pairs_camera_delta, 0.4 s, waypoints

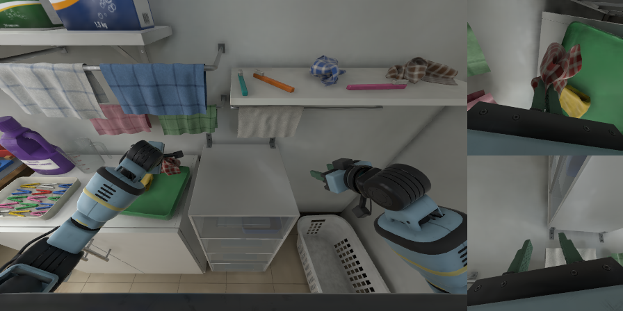R 290 49 509, -10 -6 99, -93 35 -8, 51. L -305 14 646, -26 6 96, -10 99 -8, 4. Base. Head 0 43. Camera 1398, 0 -73 -68

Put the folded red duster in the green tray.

R: position x=+0 y=+0 z=+0 | L: position x=+1 y=+3 z=+5 rotation rx=+0.3 ry=+0.3 rz=+0.3 grip=-4 | base forward=+0 left=+0 turn_left=+0.0
